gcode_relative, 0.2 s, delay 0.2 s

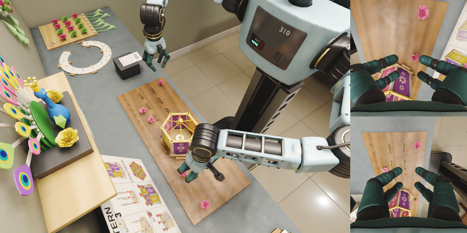R 423 -286 210, 0 0 -100, -100 1 0, 25, tips 19 -20 131, 19 21 131, -19 21 131, -19 -21 131. L 526 172 128, -1 -1 -100, 99 11 -1, 34, tips 19 25 111, 19 -25 112, -19 -26 112, -19 25 111. Base. Camera 709 322 789, -30 -47 -83, -85 53 0

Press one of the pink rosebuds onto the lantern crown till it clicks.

T1 G91 G1 X0.0 Y0.0 Z0.0 A0.0 B0.0 C0.0 S25.5
T2 G91 G1 X6.6 Y33.0 Z-18.1 A-0.2 B-0.4 C1.0 S35.9
T2 M100 (ring) 0.0 1.0 0.2
